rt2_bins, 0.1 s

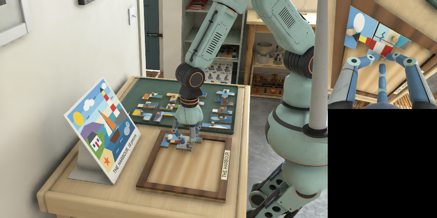R 317 314 45, 0 0 -100, -100 -10 0, 22, tips 0 -19 147, 17 10 147, -17 9 147. Base. Camera 8 1284 729, 33 -81 -48, -93 -38 -1

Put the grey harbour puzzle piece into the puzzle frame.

0 127 124 134 128 129 125 215 128 128 128 128 128 128 128 128 128 128 128 128
